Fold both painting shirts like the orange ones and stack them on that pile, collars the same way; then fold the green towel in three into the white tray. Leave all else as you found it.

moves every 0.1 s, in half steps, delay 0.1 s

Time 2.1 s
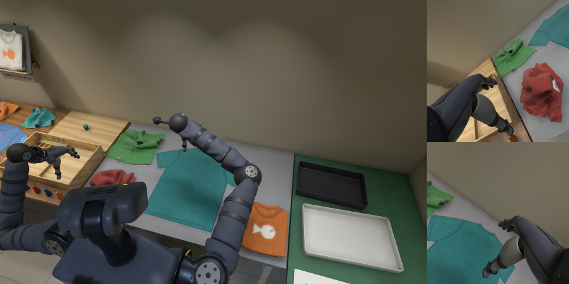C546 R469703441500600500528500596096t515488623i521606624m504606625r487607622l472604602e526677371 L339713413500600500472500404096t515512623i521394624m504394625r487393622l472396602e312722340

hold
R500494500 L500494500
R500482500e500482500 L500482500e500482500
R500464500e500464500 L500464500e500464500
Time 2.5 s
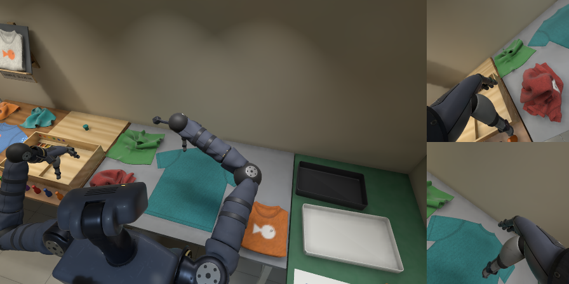C546 R469702441500600500528500596096t515488623i521606624m504606625r487607622l472604602e526676371 L339712413500600500472500404096t515512623i521394624m504394625r487393622l472396602e311721340

R502452499e500454500 L502452499e499454503
R501450497e500454500 L502450499e497454504
R500458500e500460500 L500458500e498458501
R501466502e500464500 L500466500e501466497
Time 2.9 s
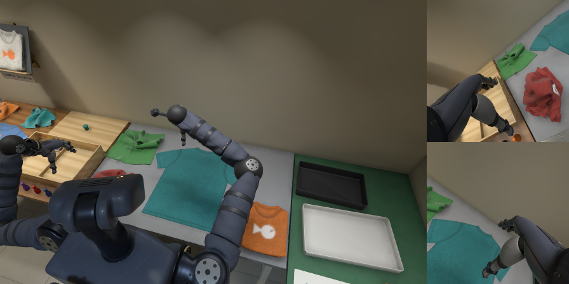C546 R469691440500600500528500596096t515488623i521606624m504606625r487607622l472604602e526667371 L339701413500600500472500404096t515512623i521394624m504394625r487393622l472396602e311712340

R500478500e503472501 L500478500e503474494
hold
hold
L500500500
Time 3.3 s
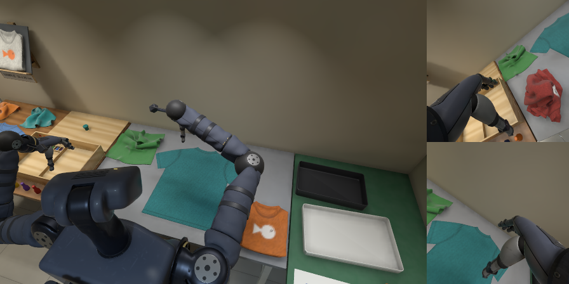C546 R469688440500600500528500596096t515488623i521606624m504606625r487607622l472604602e526662371 L339698413500600500472500404096t515512623i521394624m504394625r487393622l472396602e312707339

hold
hold
hold
R496502500499500503500
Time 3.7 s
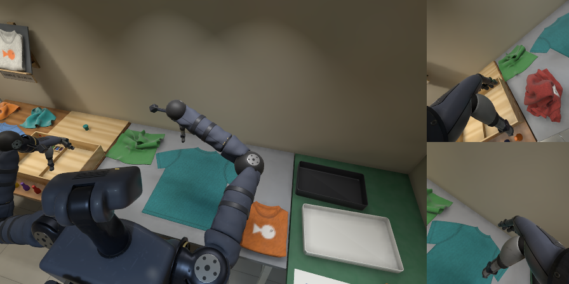C546 R469687440500600500528500596096t515488623i521606624m504606625r487607622l472604602e526662371 L339698413500600500472500404096t515512623i521394624m504394625r487393622l472396602e312707340

R487508498497498508500
R478514496497496515500e503506501
R467516493496496522500e504504500
R456520489493496529500e503510501
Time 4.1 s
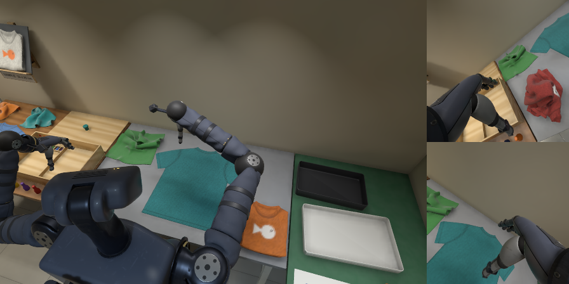C546 R465690440492600498526504597096t515488623i521606624m504606625r487607622l472604602e526663371 L339698413500600500472500404096t515512623i521394624m504394625r487393622l472396602e312707339

R445522486492496536500e503514501
R434520483488498542500e507514496
R429518477483500550500e504516500
R422510471480502556500e510520497
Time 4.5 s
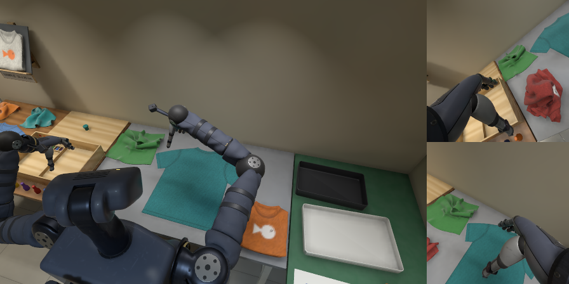C546 R451694436464593489520519596096t515488623i521606624m504606625r487607622l472604602e527665371 L339698413500600500472500404096t515512623i521394624m504394625r487393622l472396602e311707340

R419502466476504562500e512524496
R418494464470508568500e510530497
R419478466464512573500e512528496
R425464469457516577500e513526495
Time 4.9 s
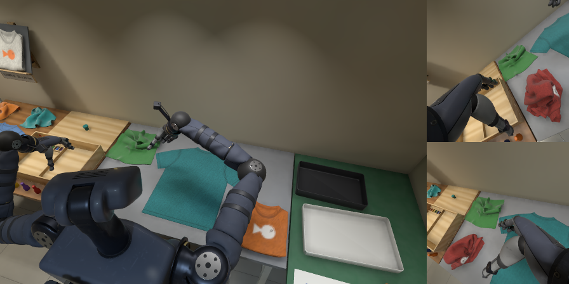C546 R431692428425562476509546588096t515488623i521606624m504606625r487607622l472604602e529670371 L339697413500600500472500404096t515512623i521394624m504394625r487393622l472396602e312707339

R437454475450520581500e514530493
R451442485442524583500e511532494
R469438501434528585500e513536491
R490440519428532586500e510536493
